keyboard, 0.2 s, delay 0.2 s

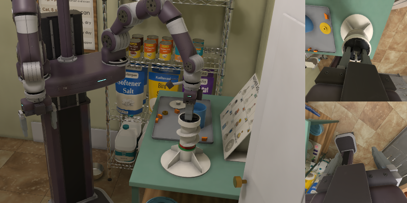R -386 695 1120, 0 100 0, -84 0 -55, 94. L 173 725 1308, 0 100 1, -22 1 -98, 34. Base. Camera 968, 1 46 89, 100 -3 0

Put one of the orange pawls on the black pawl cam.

L> a7 r27 w20 q3
